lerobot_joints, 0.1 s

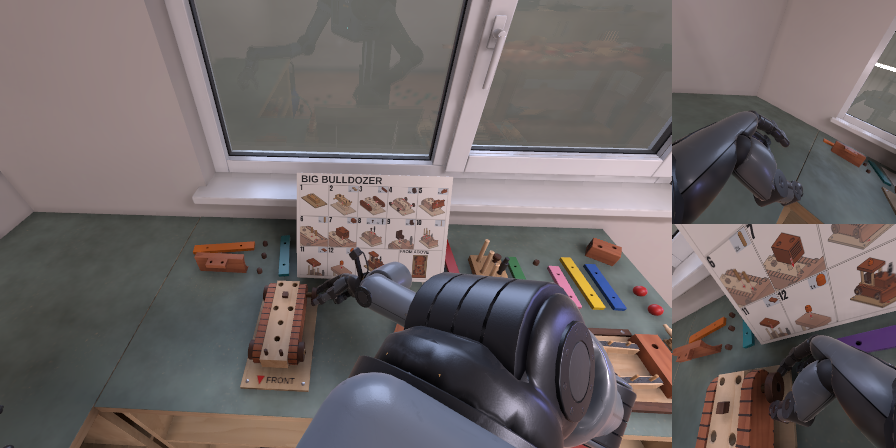R joints -37 30 11 110 53 -35 81, 385 -451 47, 64 63 -45, 32 -74 -59, 23, tips 14 18 124, 26 70 125, 6 45 64, -14 43 57. L joints 24 14 0 69 83 -60 -11, 642 97 135, -12 -88 -46, -97 21 -15, 35, tips 17 -11 123, 27 -81 125, 6 -44 75, -13 -41 67. Torso joints 766. Base. Head -58 42. Camera 95 -71 727, 39 -63 -67, -85 -53 0
{"right_j1.pos": -36.9, "right_j2.pos": 29.6, "right_j3.pos": 11.1, "right_j4.pos": 109.8, "right_j5.pos": 53.1, "right_j6.pos": -35.3, "right_j7.pos": 80.9, "right_grip.pos": 24, "right_thumb_x.pos": 14.5, "right_thumb_y.pos": 17.7, "right_thumb_z.pos": 123.7, "right_index_x.pos": 25.6, "right_index_y.pos": 70.0, "right_index_z.pos": 125.0, "right_middle_x.pos": 5.6, "right_middle_y.pos": 44.6, "right_middle_z.pos": 64.4, "right_ring_x.pos": -13.6, "right_ring_y.pos": 43.0, "right_ring_z.pos": 57.3, "left_j1.pos": 23.8, "left_j2.pos": 13.7, "left_j3.pos": 0.1, "left_j4.pos": 69.5, "left_j5.pos": 83.5, "left_j6.pos": -59.7, "left_j7.pos": -11.2, "left_grip.pos": 36, "left_thumb_x.pos": 17.2, "left_thumb_y.pos": -10.9, "left_thumb_z.pos": 123.2, "left_index_x.pos": 26.6, "left_index_y.pos": -80.6, "left_index_z.pos": 125.0, "left_middle_x.pos": 5.6, "left_middle_y.pos": -43.7, "left_middle_z.pos": 74.5, "left_ring_x.pos": -13.1, "left_ring_y.pos": -40.6, "left_ring_z.pos": 66.9, "t1.pos": 765.6, "forward.pos": 0.0, "left.pos": 0.0, "turn_left.pos": 0.0, "pan.pos": -57.9, "tilt.pos": 41.9}

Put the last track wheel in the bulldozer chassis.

{"right_j1.pos": -36.3, "right_j2.pos": 29.4, "right_j3.pos": 10.9, "right_j4.pos": 109.7, "right_j5.pos": 52.2, "right_j6.pos": -35.6, "right_j7.pos": 81.5, "right_grip.pos": 9, "right_thumb_x.pos": 15.9, "right_thumb_y.pos": 25.5, "right_thumb_z.pos": 122.9, "right_index_x.pos": 24.6, "right_index_y.pos": 62.1, "right_index_z.pos": 122.9, "right_middle_x.pos": 5.6, "right_middle_y.pos": 44.6, "right_middle_z.pos": 64.5, "right_ring_x.pos": -13.6, "right_ring_y.pos": 43.0, "right_ring_z.pos": 57.4, "left_j1.pos": 23.8, "left_j2.pos": 13.7, "left_j3.pos": 0.1, "left_j4.pos": 69.4, "left_j5.pos": 83.5, "left_j6.pos": -59.7, "left_j7.pos": -11.2, "left_grip.pos": 37, "left_thumb_x.pos": 16.8, "left_thumb_y.pos": -10.4, "left_thumb_z.pos": 123.2, "left_index_x.pos": 26.2, "left_index_y.pos": -80.2, "left_index_z.pos": 124.9, "left_middle_x.pos": 5.6, "left_middle_y.pos": -43.3, "left_middle_z.pos": 74.9, "left_ring_x.pos": -13.2, "left_ring_y.pos": -40.6, "left_ring_z.pos": 67.0, "t1.pos": 765.7, "forward.pos": 0.0, "left.pos": 0.0, "turn_left.pos": 0.0, "pan.pos": -57.9, "tilt.pos": 41.9}
